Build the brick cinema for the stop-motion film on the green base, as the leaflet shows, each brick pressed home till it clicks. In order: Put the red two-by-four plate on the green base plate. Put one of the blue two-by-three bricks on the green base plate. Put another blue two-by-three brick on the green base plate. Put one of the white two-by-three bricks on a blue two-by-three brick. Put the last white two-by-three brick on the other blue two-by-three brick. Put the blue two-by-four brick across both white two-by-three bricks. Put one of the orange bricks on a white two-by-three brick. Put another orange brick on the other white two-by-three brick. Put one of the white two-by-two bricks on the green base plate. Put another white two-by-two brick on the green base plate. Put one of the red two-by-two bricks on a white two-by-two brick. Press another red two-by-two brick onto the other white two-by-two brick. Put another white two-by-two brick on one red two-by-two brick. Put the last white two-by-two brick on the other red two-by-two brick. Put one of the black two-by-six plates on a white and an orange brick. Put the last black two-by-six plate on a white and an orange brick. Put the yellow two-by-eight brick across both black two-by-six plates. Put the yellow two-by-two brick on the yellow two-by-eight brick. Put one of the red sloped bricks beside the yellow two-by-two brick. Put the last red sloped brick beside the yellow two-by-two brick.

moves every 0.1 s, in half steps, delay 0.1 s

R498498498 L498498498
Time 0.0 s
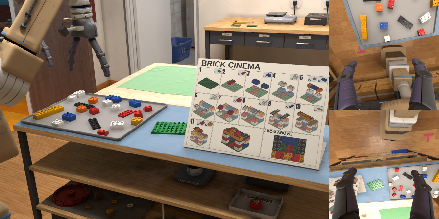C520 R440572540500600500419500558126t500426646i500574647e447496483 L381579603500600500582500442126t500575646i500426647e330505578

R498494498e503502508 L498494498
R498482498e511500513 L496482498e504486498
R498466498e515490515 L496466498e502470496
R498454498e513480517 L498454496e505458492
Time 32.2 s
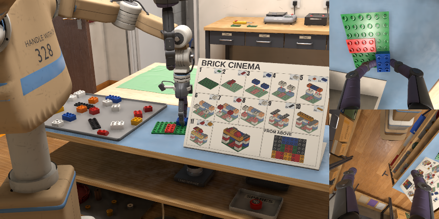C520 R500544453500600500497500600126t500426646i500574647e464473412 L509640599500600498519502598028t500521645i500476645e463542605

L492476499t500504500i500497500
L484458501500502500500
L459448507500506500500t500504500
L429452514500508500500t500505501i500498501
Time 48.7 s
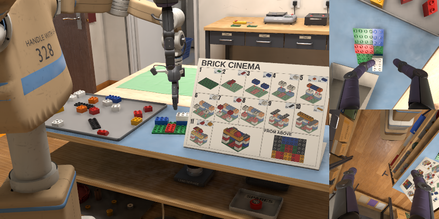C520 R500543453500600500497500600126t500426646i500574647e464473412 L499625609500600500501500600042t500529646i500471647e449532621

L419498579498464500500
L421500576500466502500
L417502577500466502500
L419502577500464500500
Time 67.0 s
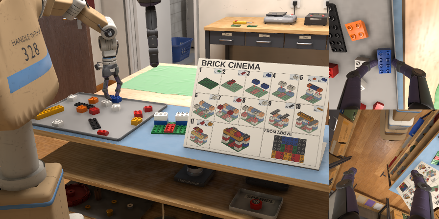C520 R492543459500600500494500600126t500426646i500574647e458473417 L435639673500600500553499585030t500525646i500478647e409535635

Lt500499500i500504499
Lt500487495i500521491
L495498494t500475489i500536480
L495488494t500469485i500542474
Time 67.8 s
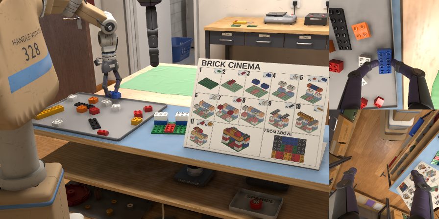C520 R492543459500600500494500600126t500426646i500574647e458473417 L435632673500600500553500585025t500523645i500481645e405531637

L498476498
hold
L498496496
L496496496
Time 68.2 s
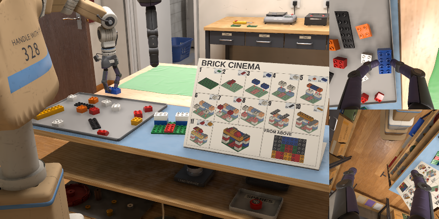C520 R492543459500600500494500600126t500426646i500574647e458473417 L435629673500600500553500585025t500523645i500481645e405530637

hold
L509494485
L525492466
L543492445500496500500
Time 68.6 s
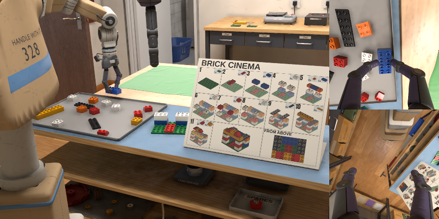C520 R492543459500600500494500600126t500426646i500574647e458473417 L438629670500600500553500585025t500523645i500481645e404529637

L556490431500490500500
L565488421500488500500
L569486418500488500500
L567488419500486500500
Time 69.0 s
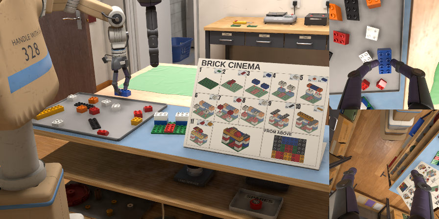C520 R492543459500600500494500600126t500426646i500574647e458473417 L451627654500600500546500589025t500523645i500481645e408529636

L565490419498486500500
L565488419498488500500
L567488417500488500500e562502481
L567488419500486500500
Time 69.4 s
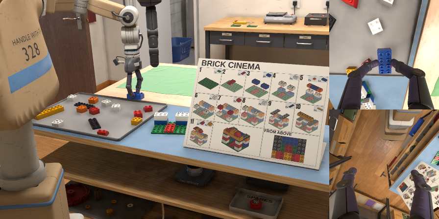C520 R492543459500600500494500600126t500426646i500574647e458473417 L466626637500600500537500593025t500523645i500481645e419530634

L567488419500486500500
L567488419498488500500
L567488417498488498500
L567488419500486498500
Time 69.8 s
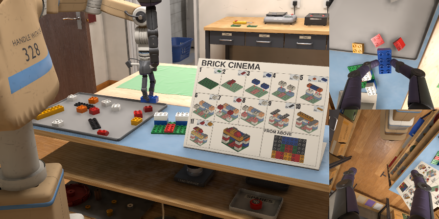C520 R492543459500600500494500600126t500426646i500574647e457473417 L481624620500600500528500596025t500523645i500481645e433532627

L565488421500486500500
L565490421500488500500
L558496427500490500500e570500438
L543506443500492498500e555498448
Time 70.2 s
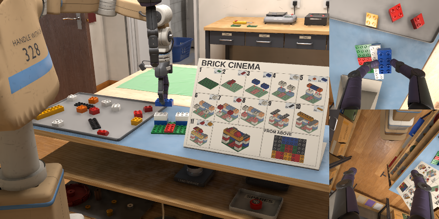C520 R492543459500600500494500600126t500426646i500574647e457473417 L495623604499600499519501598025t500522645i500481645e448532615

L523516468500494498500e533504465
L507520485
L500518496
L498512500
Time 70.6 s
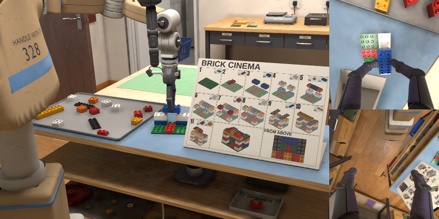C520 R492543459500600500494500600126t500426646i500574647e457473417 L499627600500600499516501599025t500523645i500481645e452534611

hold
L496498498
hold
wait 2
L494498496506502499500
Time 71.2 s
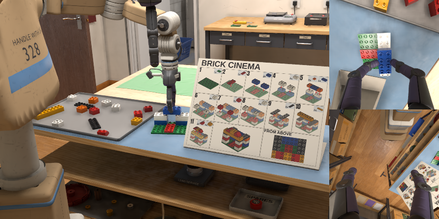C520 R492543459500600500494500600126t500426646i500574647e458473417 L499628600500600500516500599025t500522645i500481645e452534611

L490498495510502497500
L492498497
L498498500
L500498498
